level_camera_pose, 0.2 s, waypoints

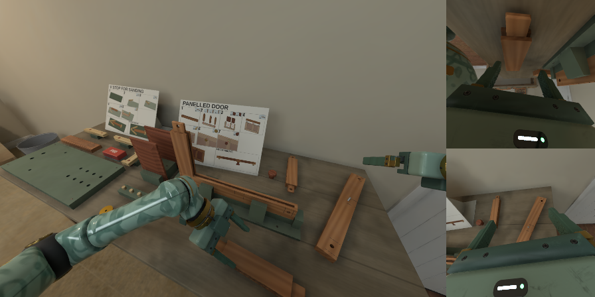R 444 260 287, 17 62 77, 98 1 -22, 110. L 38 431 166, 67 71 -21, 48 -20 85, 78. Base. Head 0 36. Camera 500, 0 59 81, 100 0 0
R611565322517562577598501478110 L509608292567571479548480585078 B500500500 E500500

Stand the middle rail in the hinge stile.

L512609288563571470547496588078
